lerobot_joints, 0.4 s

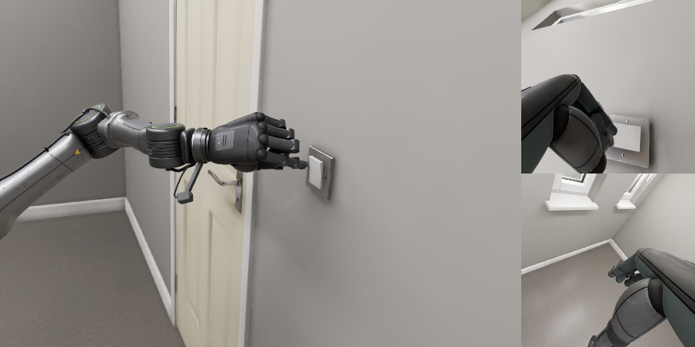R joints 122 7 33 14 -114 26, 708 38 1197, 0 0 -100, 100 0 0, 114, tips 18 -13 147, 25 124 148, 5 125 149, -15 125 145, -33 123 122. L joints 12 118 101 -153 43 -147, 615 737 1152, 47 84 -26, -80 29 -52, 0, tips 25 -53 96, 20 -57 148, 7 -52 89, -12 -48 79, -27 -46 71. Torso joints 393. Camera 1090 72 1409, -61 72 -33, 75 66 6
{"right_j1.pos": 122.3, "right_j2.pos": 7.5, "right_j3.pos": 32.9, "right_j4.pos": 13.6, "right_j5.pos": -114.0, "right_j6.pos": 26.1, "right_grip.pos": 100, "right_thumb_x.pos": 17.7, "right_thumb_y.pos": -12.6, "right_thumb_z.pos": 147.0, "right_index_x.pos": 25.1, "right_index_y.pos": 124.1, "right_index_z.pos": 148.4, "right_middle_x.pos": 4.7, "right_middle_y.pos": 124.6, "right_middle_z.pos": 149.1, "right_ring_x.pos": -14.9, "right_ring_y.pos": 125.1, "right_ring_z.pos": 144.7, "right_little_x.pos": -33.4, "right_little_y.pos": 122.9, "right_little_z.pos": 122.4, "left_j1.pos": 11.8, "left_j2.pos": 118.4, "left_j3.pos": 101.5, "left_j4.pos": -152.9, "left_j5.pos": 43.2, "left_j6.pos": -146.8, "left_grip.pos": 0, "left_thumb_x.pos": 24.7, "left_thumb_y.pos": -52.8, "left_thumb_z.pos": 95.7, "left_index_x.pos": 20.4, "left_index_y.pos": -57.4, "left_index_z.pos": 148.3, "left_middle_x.pos": 7.4, "left_middle_y.pos": -51.9, "left_middle_z.pos": 88.8, "left_ring_x.pos": -12.0, "left_ring_y.pos": -48.0, "left_ring_z.pos": 78.8, "left_little_x.pos": -26.7, "left_little_y.pos": -45.7, "left_little_z.pos": 70.9, "t1.pos": 393.0}

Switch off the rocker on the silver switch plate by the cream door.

{"right_j1.pos": 122.3, "right_j2.pos": 7.4, "right_j3.pos": 32.9, "right_j4.pos": 13.6, "right_j5.pos": -114.0, "right_j6.pos": 26.1, "right_grip.pos": 100, "right_thumb_x.pos": 17.7, "right_thumb_y.pos": -12.6, "right_thumb_z.pos": 147.0, "right_index_x.pos": 25.1, "right_index_y.pos": 124.1, "right_index_z.pos": 148.4, "right_middle_x.pos": 4.7, "right_middle_y.pos": 124.6, "right_middle_z.pos": 149.1, "right_ring_x.pos": -14.9, "right_ring_y.pos": 125.1, "right_ring_z.pos": 144.7, "right_little_x.pos": -33.4, "right_little_y.pos": 122.9, "right_little_z.pos": 122.4, "left_j1.pos": 10.2, "left_j2.pos": 119.4, "left_j3.pos": 100.1, "left_j4.pos": -153.2, "left_j5.pos": 41.4, "left_j6.pos": -145.3, "left_grip.pos": 0, "left_thumb_x.pos": 25.3, "left_thumb_y.pos": -52.7, "left_thumb_z.pos": 96.1, "left_index_x.pos": 20.5, "left_index_y.pos": -57.7, "left_index_z.pos": 148.6, "left_middle_x.pos": 7.6, "left_middle_y.pos": -51.7, "left_middle_z.pos": 89.5, "left_ring_x.pos": -12.0, "left_ring_y.pos": -48.1, "left_ring_z.pos": 78.7, "left_little_x.pos": -26.7, "left_little_y.pos": -45.7, "left_little_z.pos": 70.8, "t1.pos": 393.0}
